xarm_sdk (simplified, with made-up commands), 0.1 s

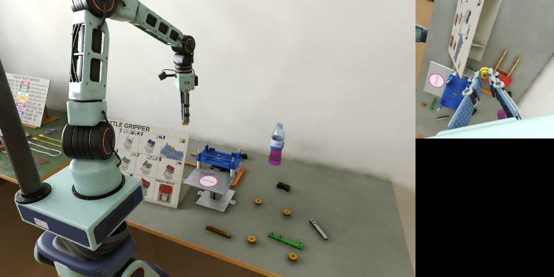R 461 -63 302, 0 0 -100, 77 64 0, 16. Base. Camera -457 -562 743, 81 35 -46, 40 -92 0
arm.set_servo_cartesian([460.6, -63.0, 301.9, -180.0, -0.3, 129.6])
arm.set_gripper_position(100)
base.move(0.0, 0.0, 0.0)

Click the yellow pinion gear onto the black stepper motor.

arm.set_servo_cartesian([441.2, -121.2, 308.3, -179.6, -0.1, 129.6])
arm.set_gripper_position(49)
base.move(0.0, -0.1, 0.0)
